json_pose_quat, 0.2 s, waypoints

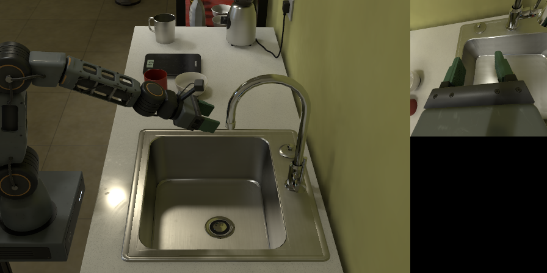R 578 114 1082, 86 21 -46, 18 -98 -10, 60. Camera 536 -1035 1884, 2 80 -60, 100 -1 1
{"arm": {"position": [0.578, 0.114, 1.082], "rotation": [0.089, -0.854, -0.055, -0.510], "gripper": 0.060}}

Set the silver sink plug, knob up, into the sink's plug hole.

{"arm": {"position": [0.623, 0.140, 1.067], "rotation": [0.062, -0.865, -0.032, -0.498]}}
